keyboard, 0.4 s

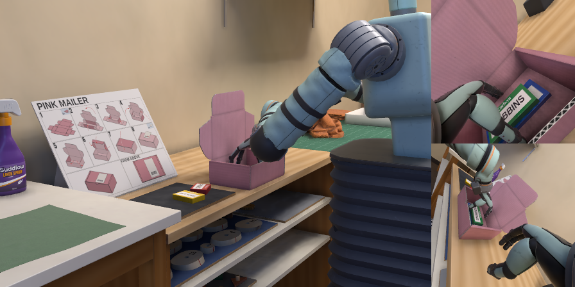R 251 312 1840, -18 98 -2, -98 -18 -12, 40, tips 13 13 105, 18 66 105, 4 66 105. L 97 405 1698, 0 100 0, 84 0 -55, 81, tips 13 10 103, 17 -87 105, 4 -90 105. Base. Camera 1196, 0 19 98, 100 0 0

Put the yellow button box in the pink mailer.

L> r8
